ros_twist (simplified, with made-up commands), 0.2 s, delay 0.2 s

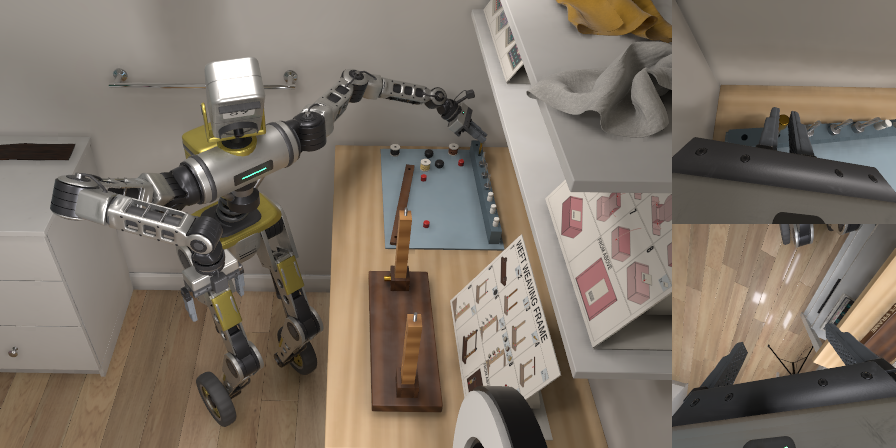R 376 -275 288, 0 0 -100, 0 100 0, 110. L 172 836 137, 66 48 -58, 59 -81 -1, 14. Base. Camera 1310 -662 1437, -58 45 -68, 61 79 0

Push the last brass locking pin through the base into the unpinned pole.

right_twist: {linear: {x: 0.000, y: 0.000, z: 0.000}, angular: {x: 0.00, y: 0.00, z: 0.00}}
right_gripper: {position: 0.110}
left_twist: {linear: {x: 0.000, y: -0.001, z: 0.070}, angular: {x: 0.00, y: 0.00, z: 0.00}}
left_gripper: {position: 0.000}
cmd_vel: {linear: {x: 0.000, y: 0.000}, angular: {z: 0.00}}
